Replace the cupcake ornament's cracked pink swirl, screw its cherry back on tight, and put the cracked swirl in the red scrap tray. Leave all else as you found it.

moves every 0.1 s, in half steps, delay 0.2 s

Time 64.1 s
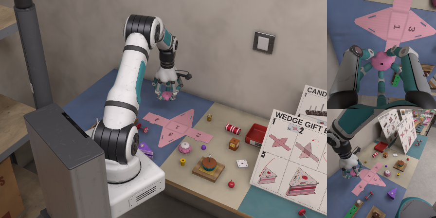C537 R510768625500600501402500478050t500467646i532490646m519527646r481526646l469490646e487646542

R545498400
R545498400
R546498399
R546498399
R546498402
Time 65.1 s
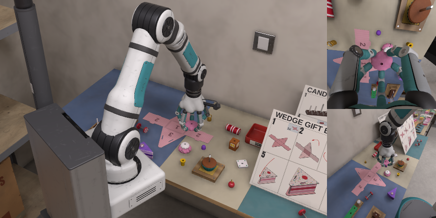C537 R534768573500600501402500478050t500467646i532489646m519527646r481526646l469490646e496628516

R546500402
R543502406
R534510425
R521518450
R510518475
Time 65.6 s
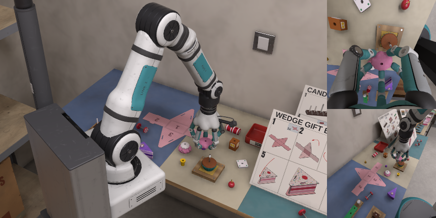C537 R546769548500600501402500479050t500467646i532489646m519527646r481526646l469490646e500625505

R504510491
hold
hold
hold
hold
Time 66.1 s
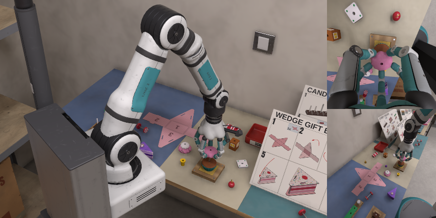C537 R548772544500600500402500478050t500467646i532489646m519527646r481526646l469490646e502626506

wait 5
R499500498
hold
Ri486505494r508489495
hold
hold
hold
R500502496
R500504496
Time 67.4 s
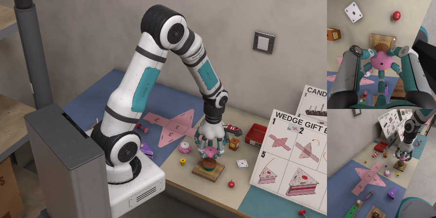C537 R548772544500600500402500478050t500467646i532489646m519527646r481526646l469490646e502626506

R501506497
R499508498
R499510498
R499510498
R501508497
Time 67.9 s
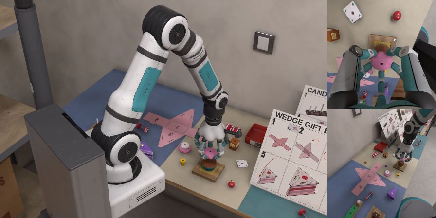C537 R548774544500600500402500478050t500467646i532489646m519527646r481526646l469490646e504627507

R501508497
R501510497
R499510498
R499508498
R499508498
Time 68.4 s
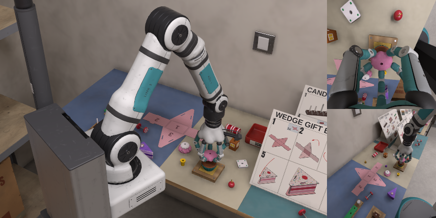C537 R548778544500600500402500478050t500467646i532489646m519527646r481526646l469490646e506629508

R501508497
R501510497
R501510497
R499508498
R499508498
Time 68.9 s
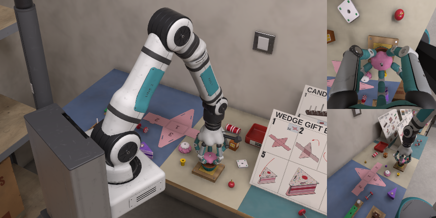C537 R548780544500600500402500478050t500467646i532489646m519527646r481526646l469490646e507630510

R498508497
R501510497
R501508497
hold
R499498498
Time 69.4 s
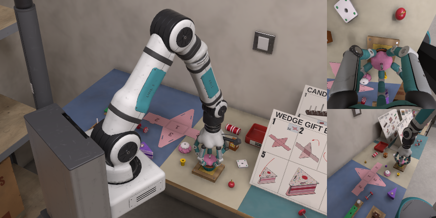C537 R548783544500600500402500478050t500467646i532489646m519527646r481526646l469490646e509632511

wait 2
Rt500504499i493503498m497494498r504494498l505501499
Rt500499500i499500500m500499500r500499500l501500500
Ri501500500m500501500r500501500l499500500
Rm501501500r500501500
Rt500500499i501500500r500501500l499500500
Rt500499500m501501500r499501500
Rt500498500i502499500m501501500r499502500l498499500
R499494498
R499476498r499502500
R497454499m501501500
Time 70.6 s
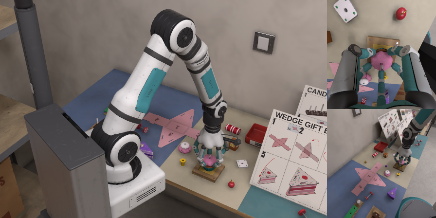C537 R548783544500600500402500478056t500463646i535488647m521529647r479529647l465489647e509632511

R491444508r499501500
R480448524
R460466550t500499500
R443484572
R436496583
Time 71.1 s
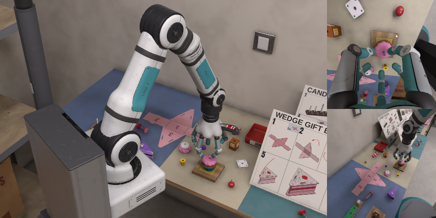C537 R543771550501600500402501478059t500463646i535488647m522530647r478530647l465488647e500626508

R437504585
R441524576
R450544563
R468558540
R484562519
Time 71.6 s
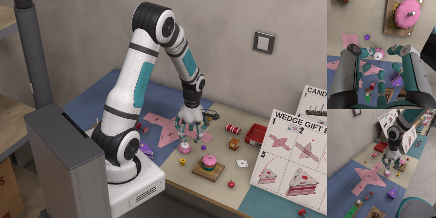C537 R528776571501600499402501478059t500462646i535488647m522530647r478530647l465488647e496631520

R493544504
R498520497
hold
hold
hold
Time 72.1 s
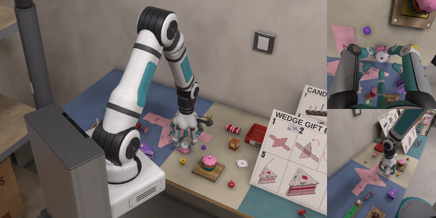C537 R526785574500600500402500478059t500462646i535488647m522530647r478530647l465488647e498636527

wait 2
R501506497t500503500i497502500m498497500r502497500l503501500
R501514497t500504500i495502500m497496500r503495500l505502500
R501518497t500504500i495502500m497496500r503495500
R502516499t500504500i495502500m497496500r504495500l505502500
R501512497t500504500i495502500m497496500r504495500l505502500
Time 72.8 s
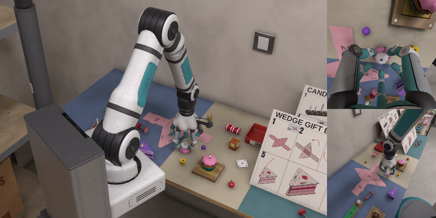C537 R526788574500600500402500478051t500466646i532490647m520527647r481526647l469490647e499638529

R499508498t500504500i495502500m497496500r504495500l505502500
R499506498t500504501i495502500m497496500r504495500l505502500
R499504498t500504501i495502500m497496500r504495500l505501500
Rt500505500i495502500m497496500r504495500l505501500
Rt500506500i499500500m497496500r501499500l501500500
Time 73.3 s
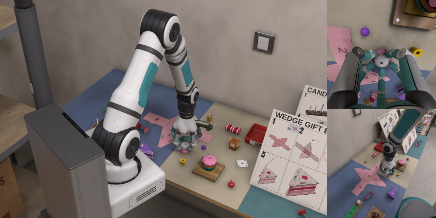C537 R526791574500600500402500478037t500472647i525492647m515521647r486520647l475492647e500639530

Rt500501500i499500499m497495500r500499499
Rt500504498i493502497m497496498r504494497l506502498
R501500497t500507496i488504495m495493495r508489494l511504495
Rt500510495i485505493m493490493r510487492l515505493
Rr509488493
hold
R499496498l513504494
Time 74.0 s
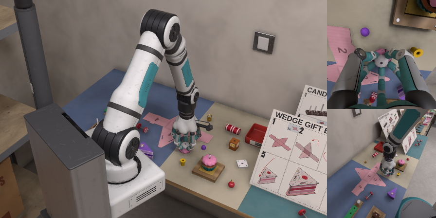C537 R526791574500600500402500478032t500475647i524493647m514519646r487518647l477492647e500640530

R499490498
R501470495
R504444491
R513424478
R526418458
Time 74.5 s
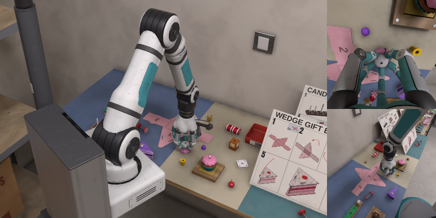C537 R526787574500600500402500478031t500475647i524493647m514519646r487518647l477492647e498636527

R542428439
R555452422
R562474413
R565490411
R556502419
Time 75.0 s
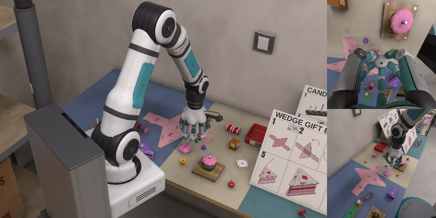C537 R538770557500600501402500479031t500475647i524493647m514519646r487518647l477492647e497626510

R542514439
R524518462
R508512483i486503494r507487494
R501504495
hold
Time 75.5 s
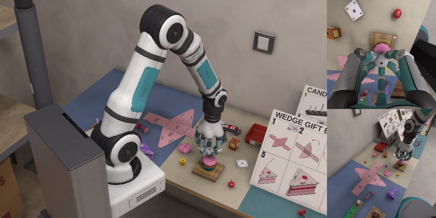C537 R547772544500600500402500478031t500475647i524493647m514519646r487518647l477492647e502626506

R499500498
hold
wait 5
R501500497
R501504497
R501508497
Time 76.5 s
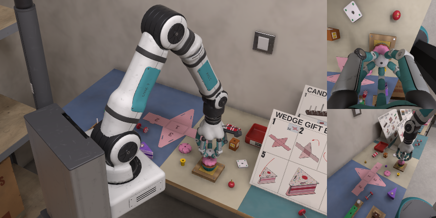C537 R548773544500600500402500478031t500475647i524492647m514519646r487518647l477492647e503627506

R499508498
R499508498
R499508498
R501510497
R501510497
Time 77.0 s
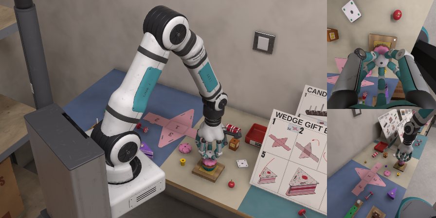C537 R547775544500600500402500478031t500475647i524492647m514519646r487518647l477492647e504628507

R499510498
R499508498
R499508498
R501506497
hold
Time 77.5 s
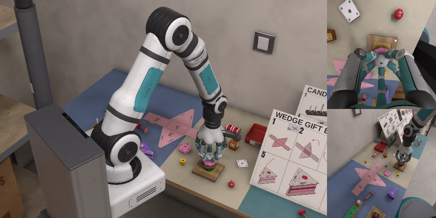C537 R548778544500600500402500478031t500475647i524492647m514519646r487518647l477492647e506629509

R499500498
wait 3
Rt500505498i493502497m496495497r504494497l507503497
Rt500501500i499500500m500499500r500499500l501500500
Rt500499500i501500500m500501500r500501500l499500500
Rm500501500r499501500
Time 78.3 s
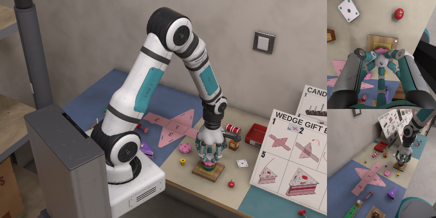C537 R548779544500600500402500478032t500474647i525492647m514519646r487518647l477492647e506630509

Rt500499500m500501500l499500500
Ri501500500m501501500r499501500
Rt500496500i504499500m502503500r497504500l496499500
R501498497t500496499i505498499
R501484497i503499500
R501468495t500501500i501500500m501502500r498502500
R513460483t500501500i499500500r498502499
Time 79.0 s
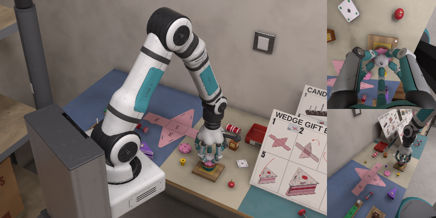C537 R548779544500600500402500478042t500469647i529491647m516523647r484522647l472491647e506629509

R530462465r499501499l500500499
R554476443
R570494427
R573518423
R563538431
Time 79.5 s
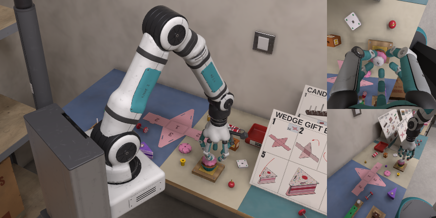C537 R558771533500600500402500478044t500470646i529491647m517524647r482524646l472491646e506627501

R542556453
R520562476
R506546491
R501522497
hold
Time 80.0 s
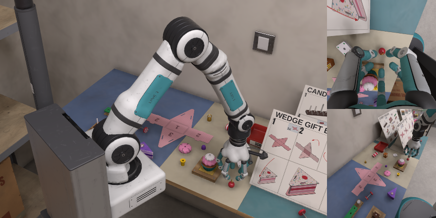C537 R568783523500600500402500478044t500470646i529491647m517524647r482524646l472491646e519634500

hold
hold
hold
hold
R499518498t500503500i496501500m498497500r502498500l503501500
R499536498t500505500i495502500m497495500r503496500l504501500
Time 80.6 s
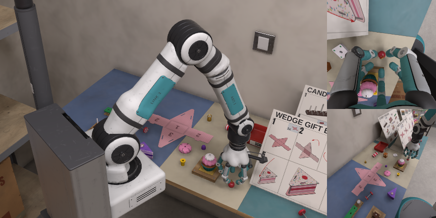C537 R568785523500600500402500478044t500470646i529491647m517524647r482524646l472491646e520635501

R499540498i495502500
R499534498t500505500i494502500m497495500r503496500l504502500
R498524497t500505500i494502500m497495500r503496500l504502500
R499514498t500505500i494502499m497495499r503496500l504502500
R499506498t500505500i494502499m496495499r503496500l504501500
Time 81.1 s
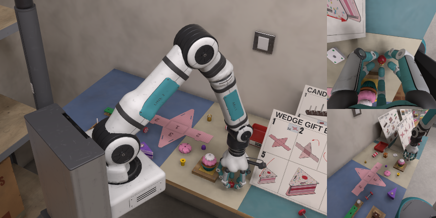C537 R568793523500600500402500478032t500476647i523493647m514519647r486520647l476492646e525640503

Rt500505500i494502500m496496500r503496500l505501500
Rt500505500m497496500r503496500
Rt500499500i500499500m501500500r500500499l505501500
R499500498t500503498i495501497m497496497r503496497l504501498
Rt500507496i491503494m494492494r506492495l508503495
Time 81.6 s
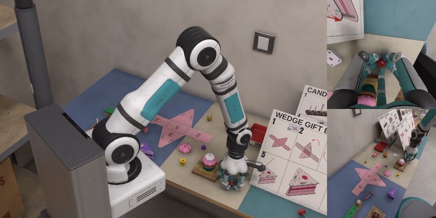C537 R568795523500600500402500478022t500481648i517495648m510515648r488516648l481494647e526641503

Rt500509496i488504494m492490494r507490495l510504494
Rt500507497i491503496m494492496r505493496l508503496
R499496498m495492496r505493496
R499490498
R497472499i491502495
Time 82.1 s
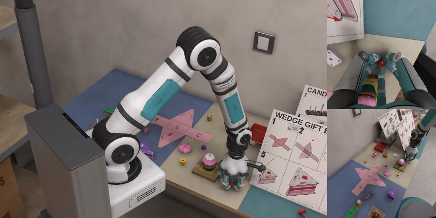C537 R568795523500600500402500478020t500482647i516495647m510514647r489515647l482494646e526641503

R497448502
R491428508500498500500
R482414516500494500500
R468416531501488502500
R452428548501482502500t500508496i489503495m493491494r506491495l510504495
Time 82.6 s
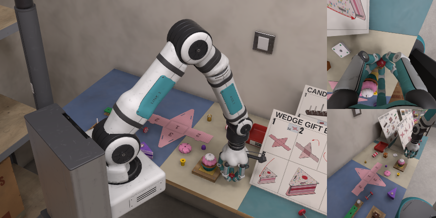C537 R566780525501600500403501477020t500482647i516495647m510514647r489515647l482494647e516632500

R440450560498478501500t500509495i488503494m493490493r507490494l511504494
R435472566498474501500i488503493m493489493
R439494558501478502500
R456510543501484502500
R475516525501490502500
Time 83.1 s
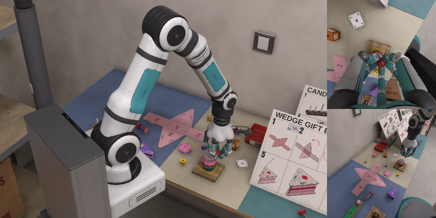C537 R551769540500600500409500458020t500482646i516495646m510514647r489515647l482494646e502625503

R489512509
R497506499
hold
hold
hold
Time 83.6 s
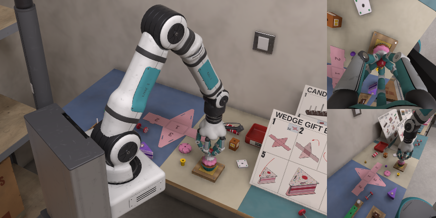C537 R548772544499600500411500454020t500482646i516495646m510514647r489515647l482494646e503626506

hold
hold
Rl512505493
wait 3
R501500495
R501502495
R502504496
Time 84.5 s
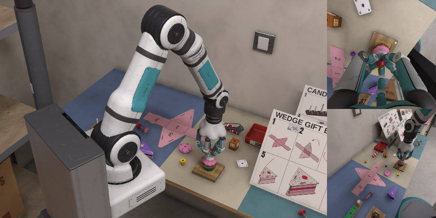C537 R548772543500600500411500454020t500482646i516495646m510513647r489515647l482494646e503626506

R501506497
R499506498
R499504498
hold
hold
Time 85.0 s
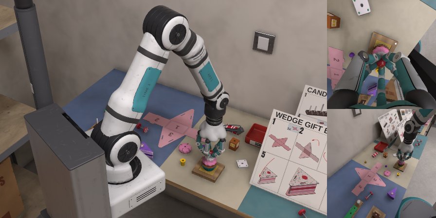C537 R548774543499600500411499454020t500482646i516495646m510513647r489515647l482494646e504627506

R499500498502542499500t500509495m492489493r507488493
R499500498502586499500t500510495i487503493m492488492l513505493
R498498497500604500500l513504493
R498500497500606500500
R499500498500606500500
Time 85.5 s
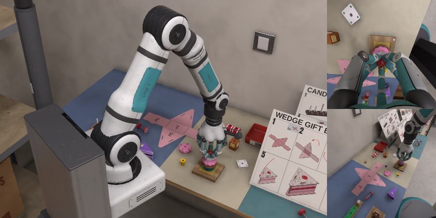C537 R548774543500600501400500502019t500482646i516495646m510513646r490515646l482494646e504627506

R499498498500606500500
R499500498500606500500
R499500498500606500500
R499500498500606500500
R500500500501606502500
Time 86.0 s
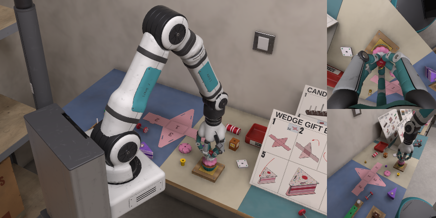C537 R548774543500600500446500584019t500482646i516495646m510513646r490515646l482494646e504627506

R500500500501606502500
R499500498500606500500
R499500498500606500500
R500500500500606500500
R502500499500606500500
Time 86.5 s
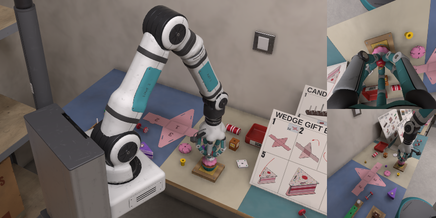C537 R548774544500600500539500592019t500482646i516495646m510513646r490515646l482494646e504627507

R502500499500606500500
R502500499500606500500
R502500499502606499500m491489493r506488493
R501500497502606499500
R501500497500606500500
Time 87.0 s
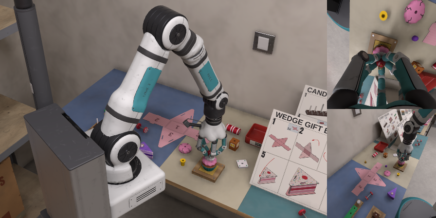C537 R548774544500600500598500519019t500482646i516495646m510513646r489515646l482494646e504627507

R501500497501606502500
R501500497502606499500
R501500497502608499500
R501500497500606500500
R501500497500606500500
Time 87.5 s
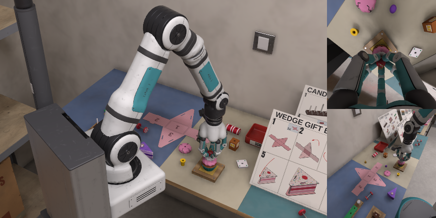C537 R548774544500600500570500429019t500482646i516495646m509513646r489515646l482494646e504627507

R501500497500606500500
R501500497500606500500
R500500496500606500500
R500500496502606499500
R501500497502600499500
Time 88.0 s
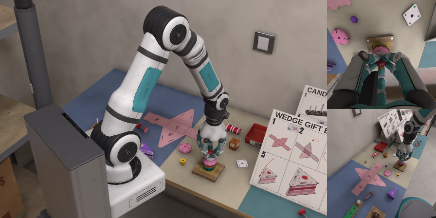C537 R548774543500600500481500402019t500482646i516495646m509513646r489515646l482494646e504627507

R499500498500564500500i488503494m493488492l513506492
hold
hold
hold
R501500497500500500500t500505498i494502497m496494497r503494497l507503497
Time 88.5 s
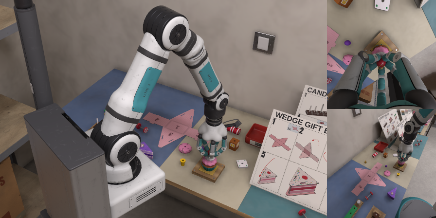C537 R548774543500600500437500422019t500482646i516495646m510513646r489515646l482494646e504627507

Rt500501500i499500500m499500500r500499500l500500501
Rt500499500i501500500m500501500r499500500l499500500
Rm501500500r500500499
Rt500499499i501500499m501500499r500500499l500500499
R499500498502492499500t500499500i501499500m501501500r499501500l499500500
R499498498502456499500t500496500i504498500m502503500r498502500l497499500
R499498498500416500500t500497500i503499500m502503500r498502500
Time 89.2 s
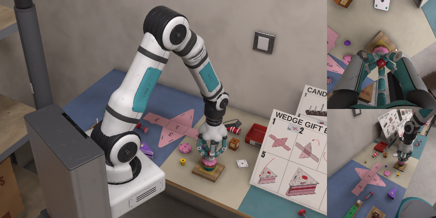C537 R548774543500600500439500421024t500480646i518495646m511515647r488517647l480494646e504627507

R499498498500396500500m501501500l498499500
R499498498500392500500i502499500m501502500l500499500
R499498498500392500500m501501500l501500500
R499498498500390500500
R499498498500390500500l500501500
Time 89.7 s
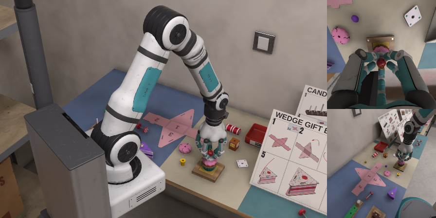C537 R548774544500600500532500405030t500477646i521493646m513518647r486519647l478492646e504627507

R499498498500392500500
R499498498500392500500
R501498497500392500500
R500498496500392500500
R500498496500392500500
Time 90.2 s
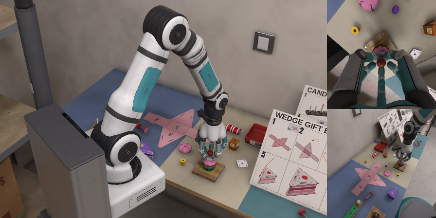C537 R548774544500600500597500476030t500477646i522493646m513518647r486519647l478493646e504627507

R499498498500392500500
R499500498500392500500
R499500498500392500500
R501498497500392500500
R501498497500392500500
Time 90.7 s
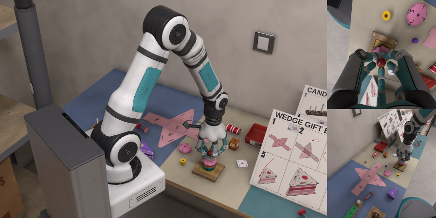C537 R548774544500600500579500561030t500477646i522493646m513518647r486519647l478493646e504627507

R499498498500392500500
R499498498500392500500
R499498498500392500500
R501498497500392500500
R501498497500392500500
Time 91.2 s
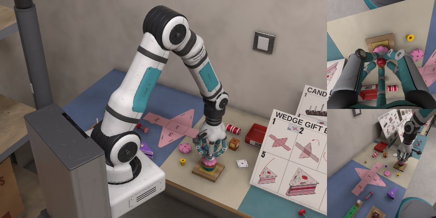C537 R548774544500600500482500598030t500477646i522493646m513518647r486519647l478493646e504627507

R501498497500392500500
R498500497500392500500
R498500497500392500500
R499498498502392499500
R501498497502392499500
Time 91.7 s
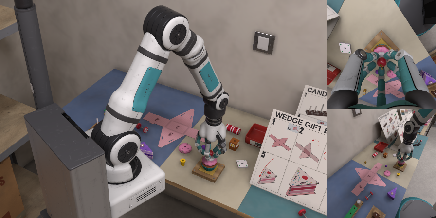C537 R548774544500600500412500547030t500477646i522493646m513518647r486519647l478493646e504627507

R501498497500392500500
R499498498500392500500
R499498498500420500500
R499498498502462499500
hold
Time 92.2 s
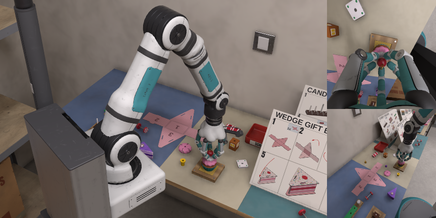C537 R548774544500600500409500458030t500477646i522493646m513518647r486519647l478493646e504627507

R500498496500500500500
hold
hold
Rt500504500i497501500m498497500r502497500l503501500
R499500498500502500500t500505500i496502500m497496500r503496500l504501500
Rt500505500i496502500m497496500r503496500l505501500
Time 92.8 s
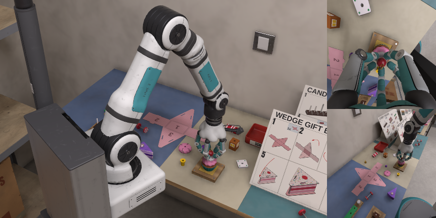C537 R548774543500600500411500454029t500478646i521493646m513518647r486518647l479493646e504627507

Rt500505500i495502500m497496500r503496500l505501500
R501498497500526500500t500499500i499500500m499499500r501500500l505501500
R501498497500570500500t500503498i496501497m496495497r503496497l504501497
R499500498500598500500t500507496i491503494m493491494r506491494l509503494
R499500498500606500500t500511495i486505492m491488491r508488492l513504492
